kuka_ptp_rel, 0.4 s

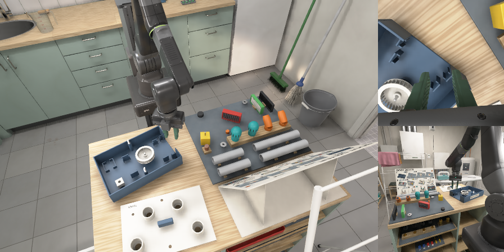R joints -6 31 94 0 55 40, 512 -15 113, 0 0 -100, 55 84 0, 30. Torso joints 467. Base. Camera 1084 -108 800, -64 19 -74, 33 94 -5

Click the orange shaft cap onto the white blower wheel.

PTP_REL {A1 -5.55, A2 0.36, A3 -0.06, A4 0.08, A5 -0.22, A6 22.40}
